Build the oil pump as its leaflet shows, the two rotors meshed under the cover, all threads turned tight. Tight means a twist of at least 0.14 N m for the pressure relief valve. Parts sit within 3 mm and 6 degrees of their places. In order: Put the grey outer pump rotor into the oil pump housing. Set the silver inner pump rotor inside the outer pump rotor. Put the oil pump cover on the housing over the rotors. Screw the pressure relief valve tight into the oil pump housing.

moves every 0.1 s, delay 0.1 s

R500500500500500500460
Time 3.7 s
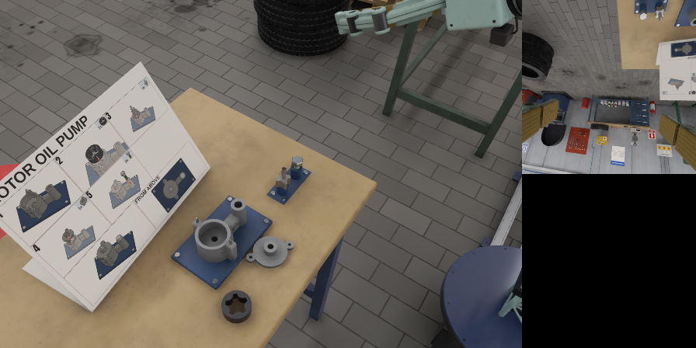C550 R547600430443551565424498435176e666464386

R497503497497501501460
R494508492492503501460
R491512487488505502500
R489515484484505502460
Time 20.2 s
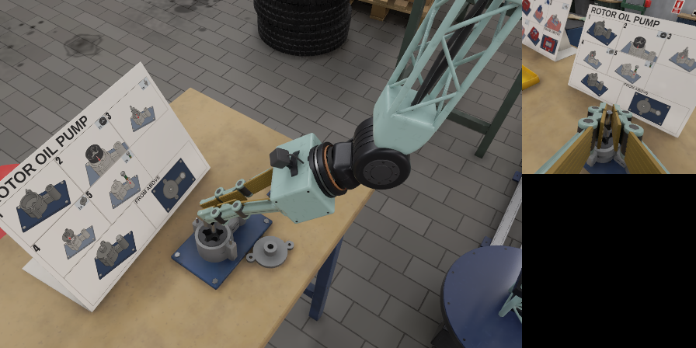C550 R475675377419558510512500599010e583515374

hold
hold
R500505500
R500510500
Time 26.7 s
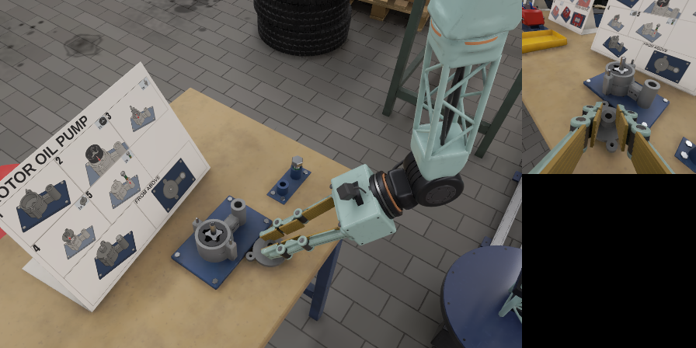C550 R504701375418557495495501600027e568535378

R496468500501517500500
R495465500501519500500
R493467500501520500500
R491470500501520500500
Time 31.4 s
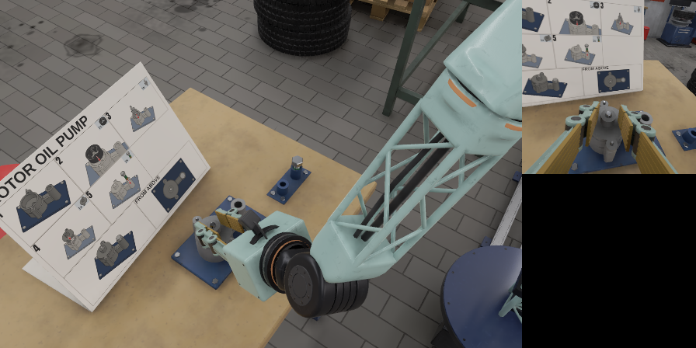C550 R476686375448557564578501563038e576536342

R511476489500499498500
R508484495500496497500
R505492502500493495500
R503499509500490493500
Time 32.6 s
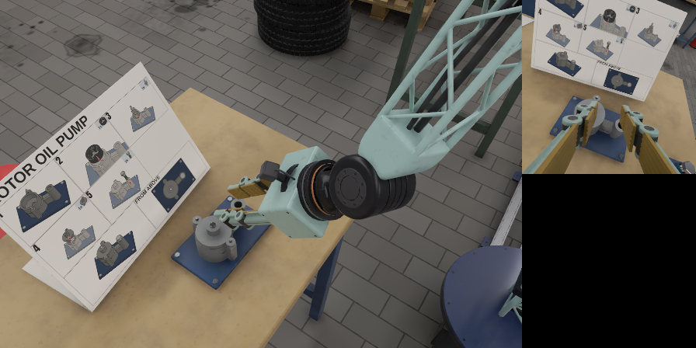C550 R485675381442571539540483590045e589511362

R508499515500483491500
R509498515500483492500
R510498516501483492500
R510499515501483492500
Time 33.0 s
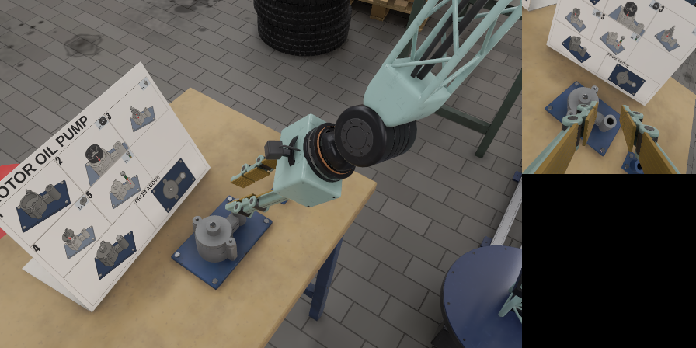C550 R489675387443578526513477597045e593505374

R510498516501483492500
R511498516501483492500
R511498515501483492500
R510498515502483493500
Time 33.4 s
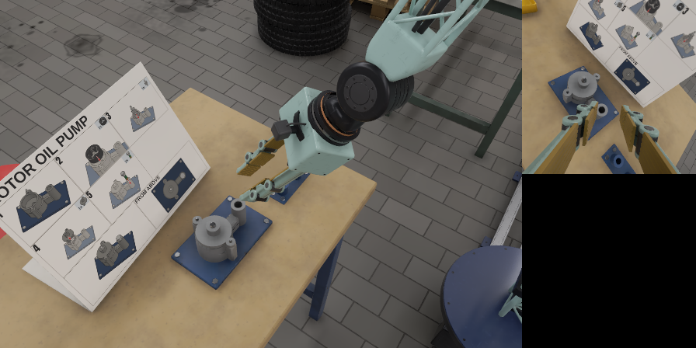C550 R494674394447583514485474595045e597501385

R511498516502483493500
R512500516502483492500
R512499517502483492500
R512499516502483493500
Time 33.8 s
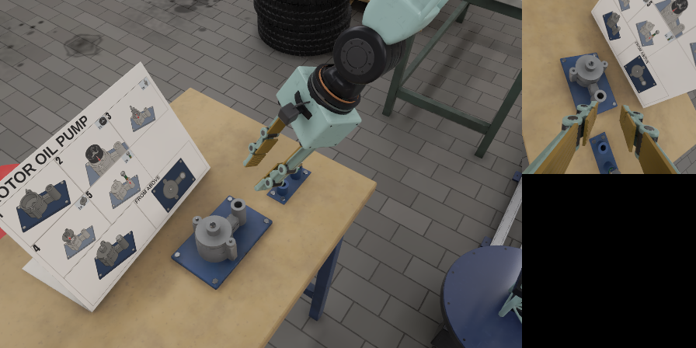C550 R499673400454588504458474587045e600498395

R513500517503483493500
R513500517503483493500
R513501516503484492500
R513502517504484492500
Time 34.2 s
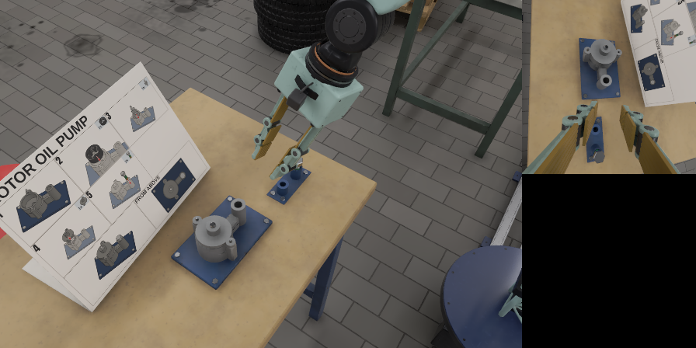C550 R504673407463593497434476571045e602497403

R513503516504484492500
R513503517504484492500
R513505516505484491500
R512507516505484491500
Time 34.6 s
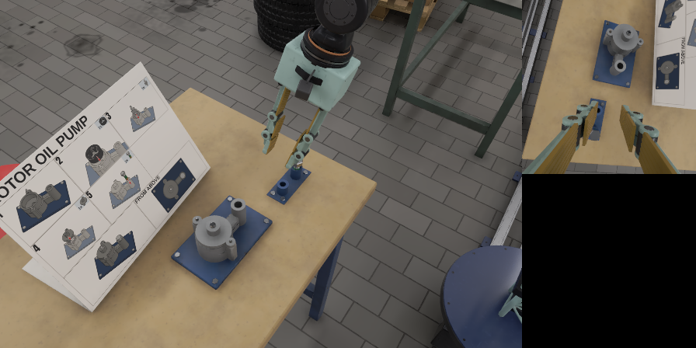C550 R510673415475597494416481551045e602497408

R512510516505484491500
R512513516505485491500
R512516515505486491500
R510517513504488491500
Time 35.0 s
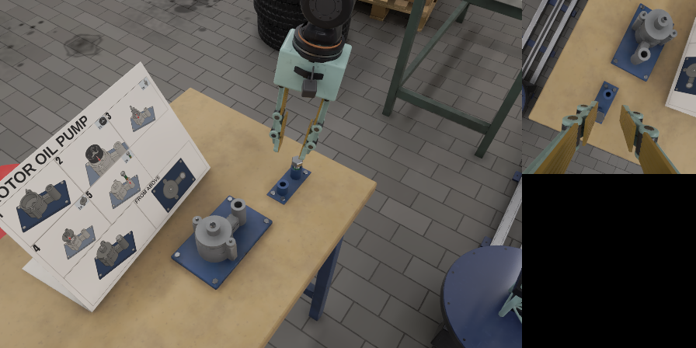C550 R516677422488599496405490528045e598501411

R509519510503490492500
R505523506503493495500
R503526503502497498500
R501522501501499499500
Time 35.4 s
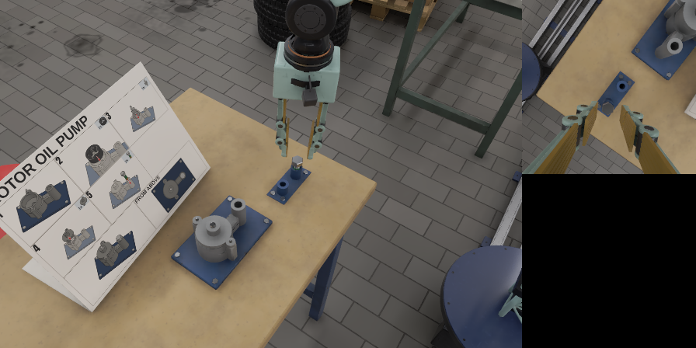C550 R520686426499600499401500513045e591508413

R501516501
R500509500
R500505500
hold
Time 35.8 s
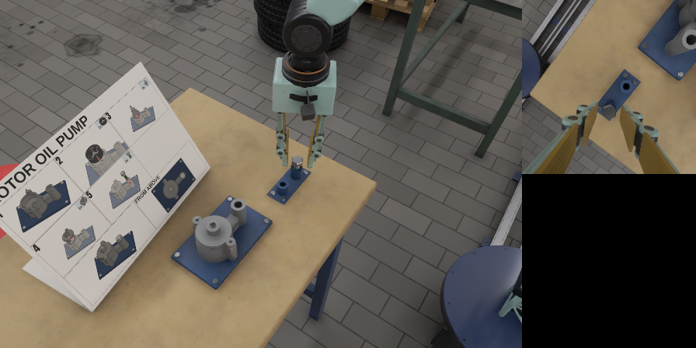C550 R520693427501600500401501512045e587513414

hold
hold
R500500499500500500460
R500500499500500500460
R500500500500500500460
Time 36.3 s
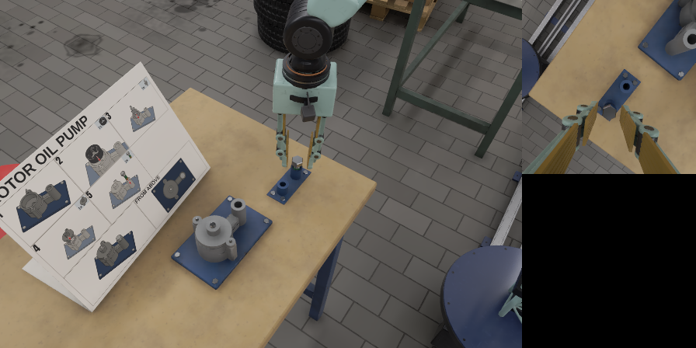C550 R520694427500600500401500512045e586513414

R500500500500500500461
hold
hold
R500496500
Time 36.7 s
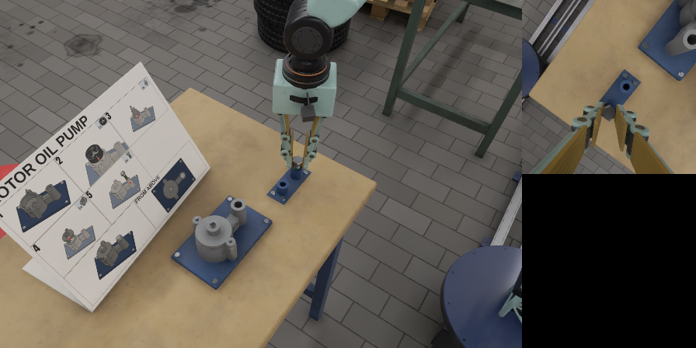C550 R520694427500600500401500512024e586513414

R500489500
R500479500
R500471500
R497472498500498500500
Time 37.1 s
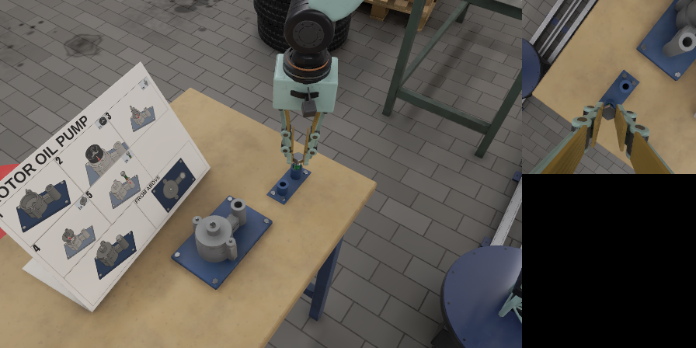C550 R520689427500600500401500512024e589510413

R493482493500493500500
R488489488500488499500
R485489485500485499500
R483488483500484500500
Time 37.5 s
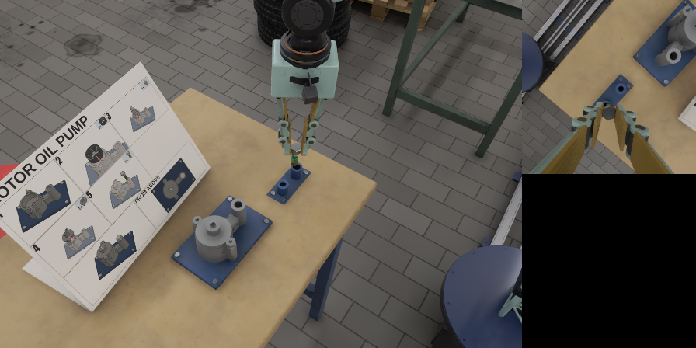C550 R517680424500600500400500502024e593506411

R482489483500483501500
R482491482500482500500
R482493482499482500500
R480495481499483501500
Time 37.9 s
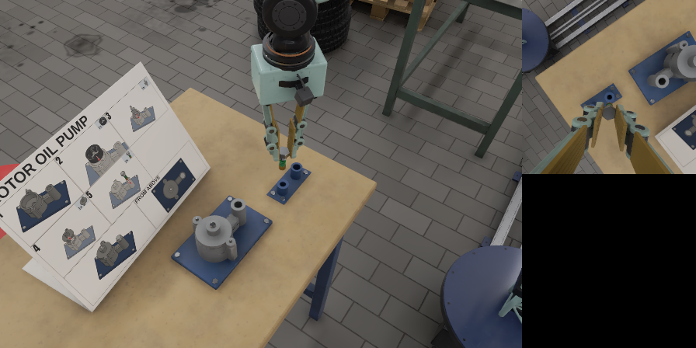C550 R509675416501600501403501476024e591507406

R480496480499483501500
R480497480500484501500
R481499480500487501500
R480500479499487501500
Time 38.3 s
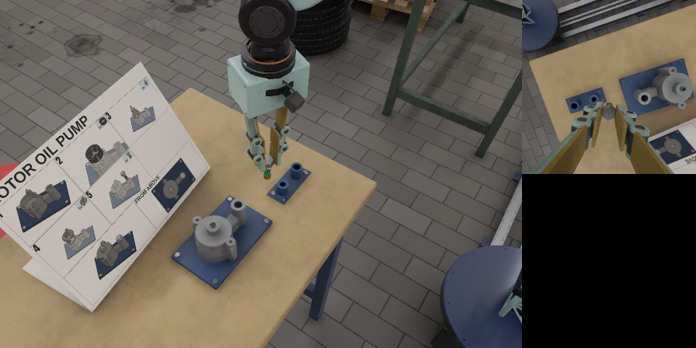C550 R501673408501600500413501452024e587510401

R477500478499485501500
R478501479499484501500
R482502482500485501500
R487501487499486501500
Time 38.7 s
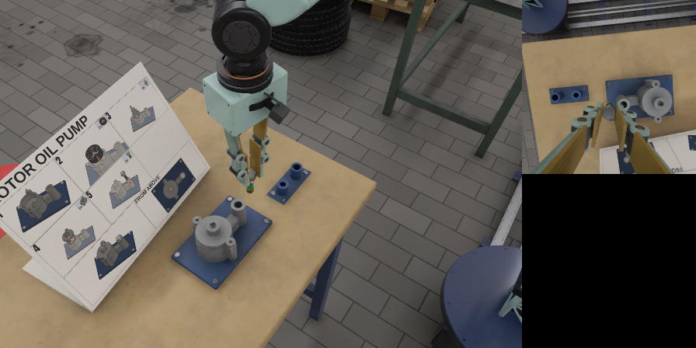C550 R491674399502600500425501433024e582515395

R492501491499489501500
R494503494499492501500
R496503495500495501500
R497503497500497501500
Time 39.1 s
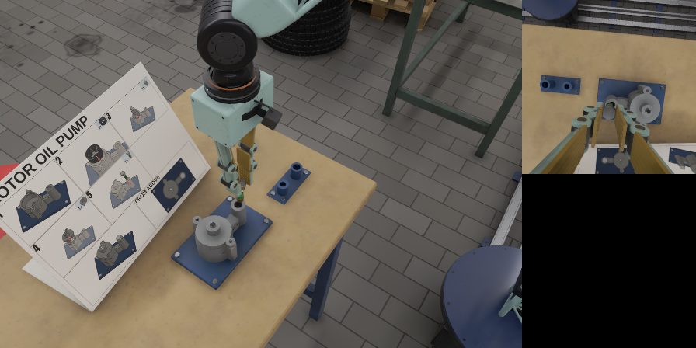C550 R487675394501600500438501422024e580518393

R498503499
hold
hold
hold
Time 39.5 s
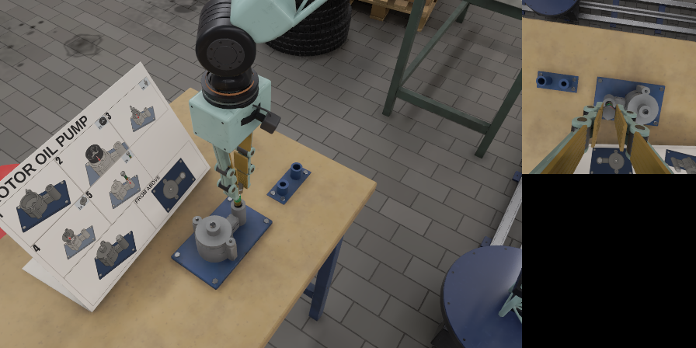C550 R486676394500600500440500420024e579519393

hold
hold
R500502500501499499500
R500503500501499498500
R500505499
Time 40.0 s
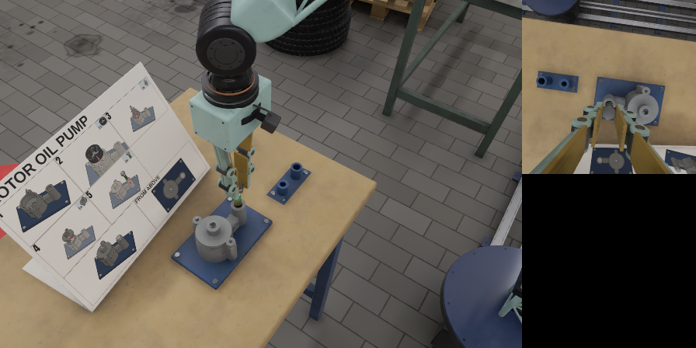C550 R486676394501600500441501420024e579519392

R500506500
R500509500
R500513500
R500515500
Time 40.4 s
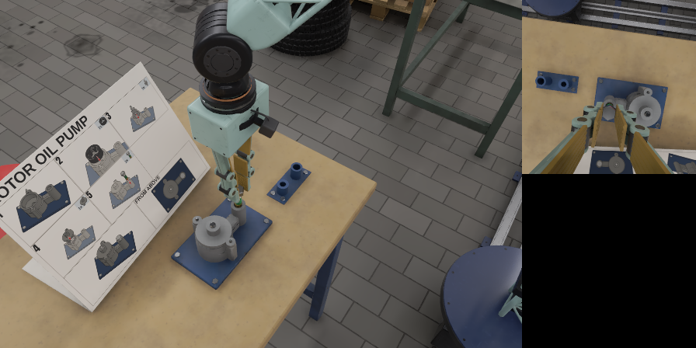C550 R486679394502600501441502419024e577521392

R500515500
R501513500
R501510500
R500507500
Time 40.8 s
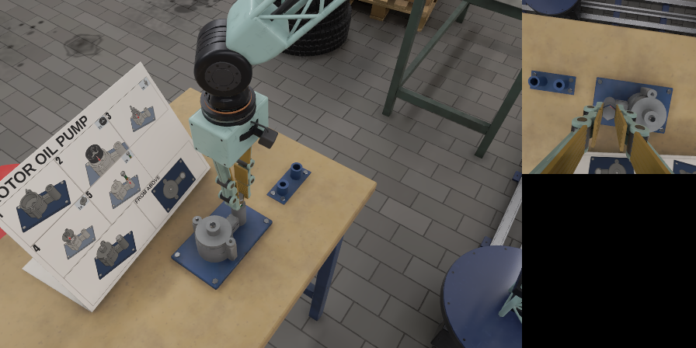C550 R486685394502600501441502419024e575525392

R500504500
hold
hold
R500502500500518500500
